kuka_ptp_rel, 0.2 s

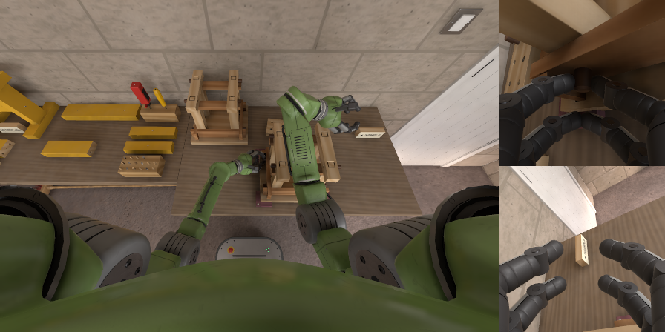R joints -12 -19 72 66 -23 -125 -130, 514 -338 351, 22 -88 -43, -87 3 -50, 30, tips 18 -23 147, 18 23 146, -18 23 147, -18 -23 146. L joints -15 -24 45 58 63 -46 -20, 522 -50 51, 53 -66 -54, -71 1 -71, 10, tips 18 13 146, 18 -13 146, -18 -6 143, -18 6 143. Torso joints 790. Base. Head 0 63. Camera 96 0 817, 45 0 -89, 0 -100 0

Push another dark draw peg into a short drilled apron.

R: GRIP(30.2)
L: GRIP(10.1)
L: SET_thumb({thumb_x -0.2, thumb_y 14.0, thumb_z 5.6})
L: SET_index({index_x 0.0, index_y -19.9, index_z 8.1})
L: SET_middle({middle_x 0.0, middle_y -10.7, middle_z 4.4})
L: SET_ring({ring_x 0.0, ring_y 10.9, ring_z 5.2})
